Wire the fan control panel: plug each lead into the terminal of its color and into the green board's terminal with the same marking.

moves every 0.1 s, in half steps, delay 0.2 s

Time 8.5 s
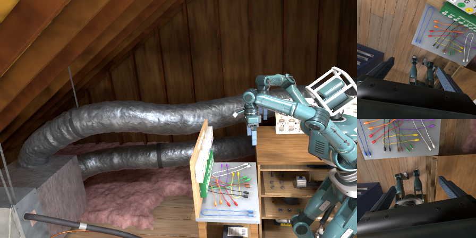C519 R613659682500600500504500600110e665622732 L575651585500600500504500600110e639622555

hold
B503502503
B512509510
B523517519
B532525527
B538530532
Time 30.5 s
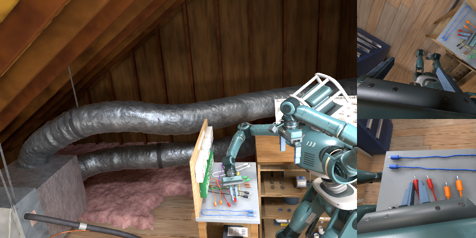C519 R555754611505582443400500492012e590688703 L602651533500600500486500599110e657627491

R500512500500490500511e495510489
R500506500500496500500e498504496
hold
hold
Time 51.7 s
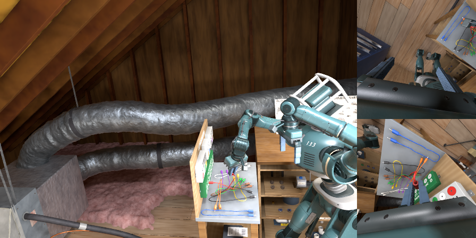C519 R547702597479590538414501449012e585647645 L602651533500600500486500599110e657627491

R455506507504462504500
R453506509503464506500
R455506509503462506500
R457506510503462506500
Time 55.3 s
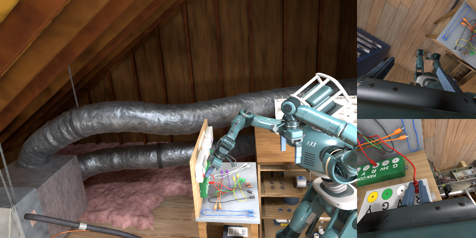C519 R517705603446584511480500402012e581652662 L603651533499600500486500599110e657627491

R465500506
R467500507
R496504500500500500500
hold
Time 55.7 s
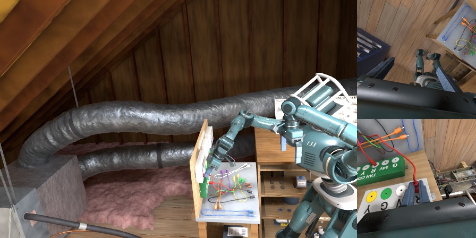C519 R516705603447584512480501402012e581652661 L603651533499600500486500599110e657627491

hold
hold
hold
hold
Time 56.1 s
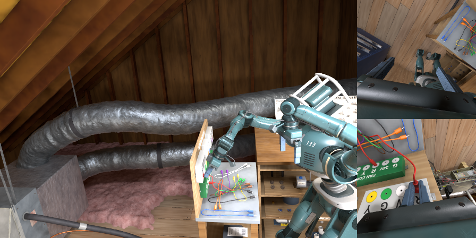C519 R516705603447584512480501402012e581652661 L602651533499600500486500599110e657627491

R498502500
R502502498
hold
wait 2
R502502498500500500513
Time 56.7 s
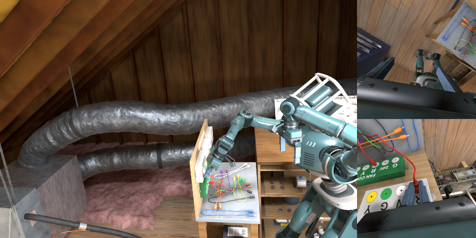C519 R516705603447584512480501402012e581652662 L602651533500600500486500599110e657627491

hold
hold
hold
R502498500500500498523
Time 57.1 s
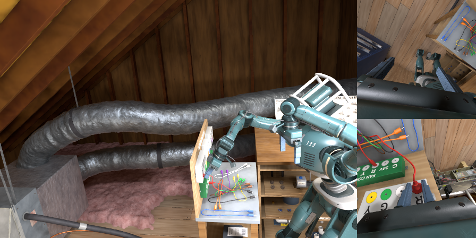C519 R516706603447584512480501402025e581652662 L602651533500600500486500599110e657627491

R506494501498504496500
R512488497499508494500
R523482494497514492500
R533482493495522487500
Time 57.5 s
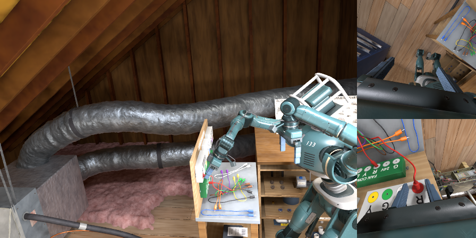C519 R517705603449585512478501402047e581652661 L602651533500600500486500599110e657627491

R541484492494528481500
R547492493492530479500
R549498493490532479500e503494488
R549504493490532481500
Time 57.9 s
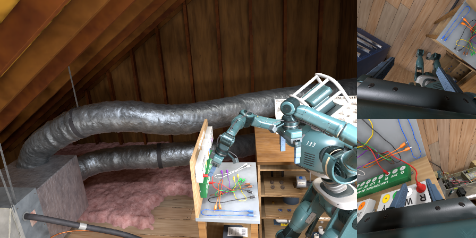C519 R525701602461590517461500408048e582651658 L602651533500600500486500599110e657627491

R549510493490532481500
R547518495488530481500
R542526498486532482500
R536534500486532484500
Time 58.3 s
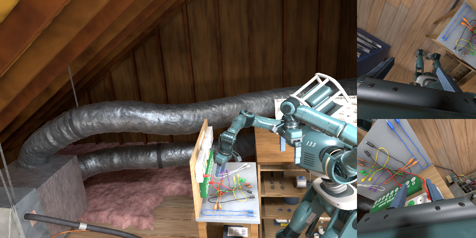C519 R535702600478596517440500420048e582650657 L602651533500600500486500599110e657627491

R530540501484532484500
R524544503484532484500e493522527
R518546504483530486500
R512548503481530488500
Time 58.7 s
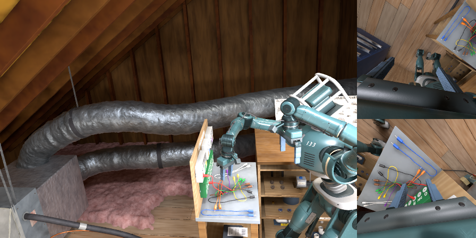C519 R543710600493599508423500437048e580655661 L602651533500600500486500599110e657627491

R508548505481532488500
R501548506481532490500
R497546506479532492500
R493546507479532492500
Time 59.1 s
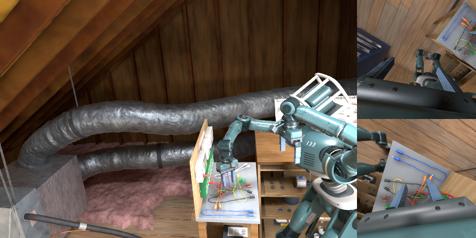C519 R545721601502600495410500457048e579661668 L602651533500600500486500599110e657627491

R489546509479530494500e504530541
R487546509478530496500
R481544508478532496500
R477546510478532498500
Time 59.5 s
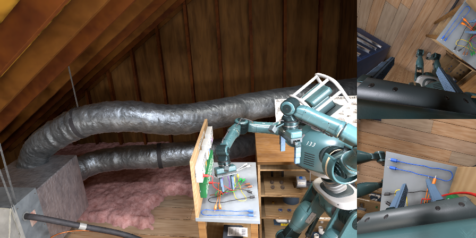C519 R544731603504598478402500479048e579669677 L602651533500600500486500599110e657627491

R473546511478532500500
R475544509478532502500
R479544508478532502500
R481544508479532504500e515526534
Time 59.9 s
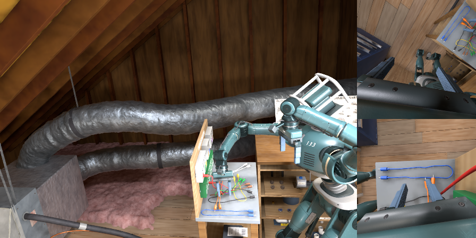C519 R539741605498592462400500504048e581677685 L602651533500600500486500599110e657627491

R481540506479530504500e513522528
R483528504481526504500
R485518505485520505500
R490510503492512503500
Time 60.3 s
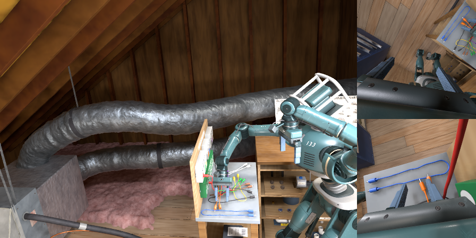C519 R535750606486585449404500527048e583683692 L602651533500600500486500599110e657627491

R494506503496506502500
hold
R500500500500502500500
hold
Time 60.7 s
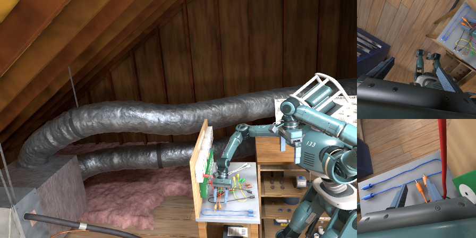C519 R533752606480582446406500534048e585686695 L602651533500600500486500599110e657627491

hold
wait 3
R500502500500500500478
hold
R500500500
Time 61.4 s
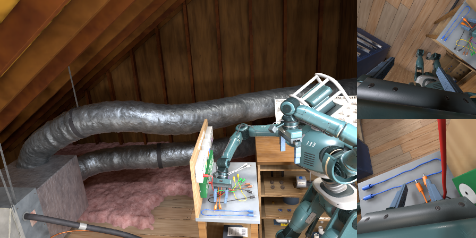C519 R533752606479582446406500535048e585686695 L602651533500600500486500599110e657627491

hold
hold
hold
R500502502500498500500
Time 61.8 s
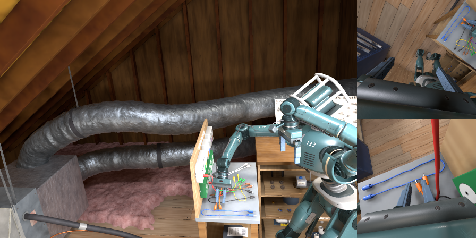C519 R533752606479582446406500535026e585686695 L602651533500600500486500599110e657627491

R498508502500496500500
R498510504500496500500
R500510504500494500500
R500510504500494500500
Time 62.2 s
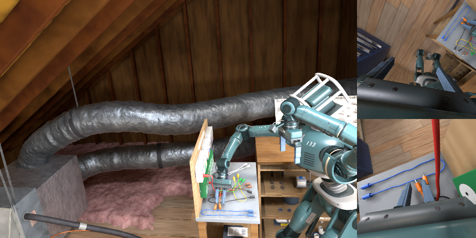C519 R533753607480582446406500533026e585686695 L602651533500600500486500599110e657627491

R500512504500496498500
R500512502
R500512500
R500512500
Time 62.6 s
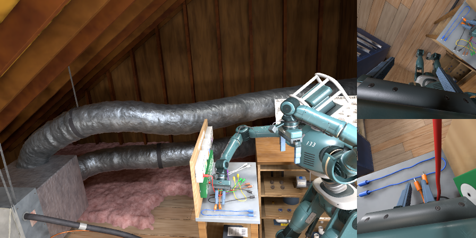C519 R533755608483582445405500530026e585688694 L602651533500600500486500599110e657627491

R500512500
R500512500
R500512500
R500500500
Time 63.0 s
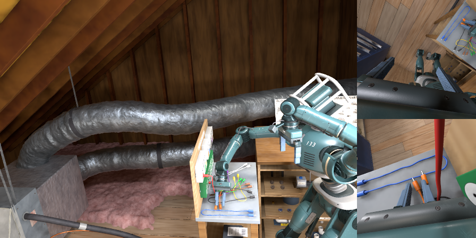C519 R533758607483582445405500530026e585690694 L602651533500600500486500599110e657627491

hold
hold
hold
hold
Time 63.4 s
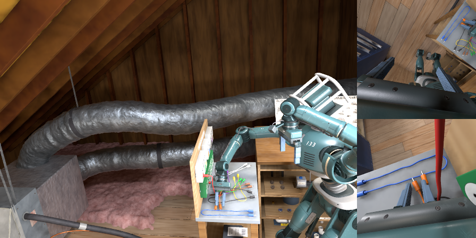C519 R533758607483582445405500530026e585690694 L602651533500600500486500599110e657627491

hold
hold
R502500498
R504500496
R504504498
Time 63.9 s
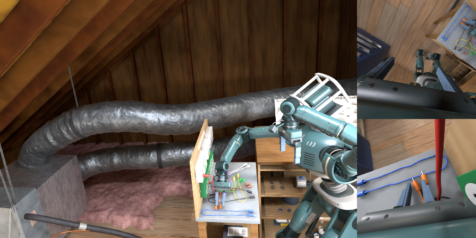C519 R533758607483582445405500530026e585690694 L602651533500600500486500599110e657627491

R502508500
R502512500
R502514500
R500500500500500500500
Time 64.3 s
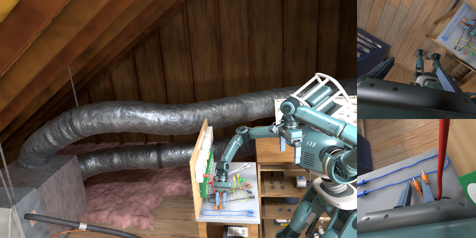C519 R533758607483582445405500530026e585690694 L602651533500600500486500599110e657627491

R500500500500500498500
hold
hold
hold
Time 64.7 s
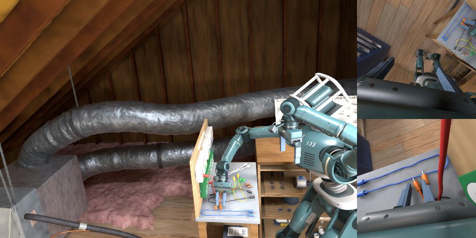C519 R533758607482582445405499530026e585690694 L602651533500600500486500599110e657627491

hold
hold
R502498498
R504498496
R507498495
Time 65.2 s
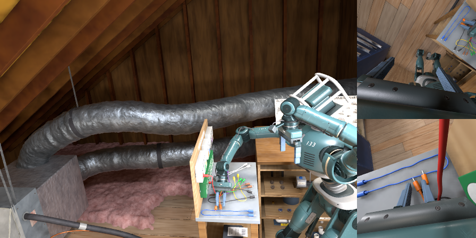C519 R533758607483582445405500530026e585690694 L602651533500600500486500599110e657627491

R509500495
R510502497
R510504497
R504506498
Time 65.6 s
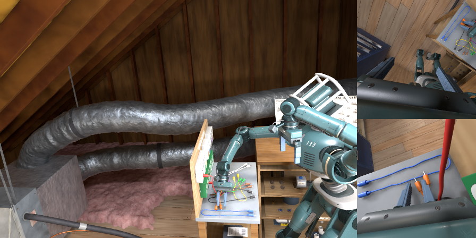C519 R535757606483582445405500530026e585690694 L602651533500600500486500599110e657627491

R500506500
R498506500
R500504500
R500504500
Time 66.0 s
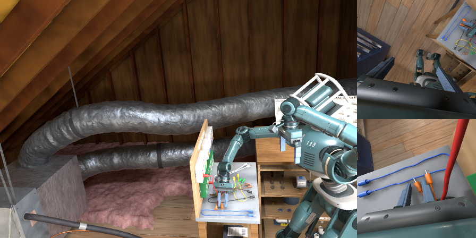C519 R536758606483582445405500530026e585690694 L602651533500600500486500599110e657627491

R500506500
R500508500
hold
hold
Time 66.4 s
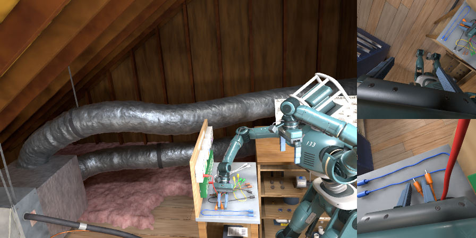C519 R536759606483582445405500530026e585691694 L602651533500600500486500599110e657627491

R500502500
R500502500500500500474
hold
R500504500
hold
